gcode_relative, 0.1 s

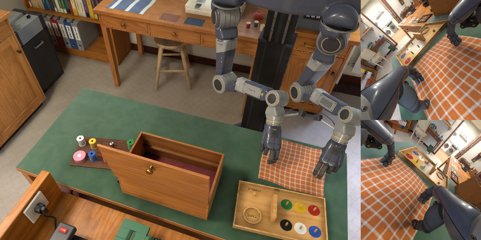R 400 131 18, 1 0 -100, 97 26 1, 50, tips 15 14 125, 23 79 126, 7 79 126, -10 40 66, -21 39 59. L 390 322 17, 0 0 -100, -99 14 0, 50, tips 15 -14 124, 24 -79 125, 6 -80 125, -10 -40 66, -21 -39 60. Base. Camera 1202 99 1040, -60 -28 -75, -41 91 -2

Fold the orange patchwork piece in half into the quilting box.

T2 G91 G1 X-0.4 Y0.2 Z-1.0
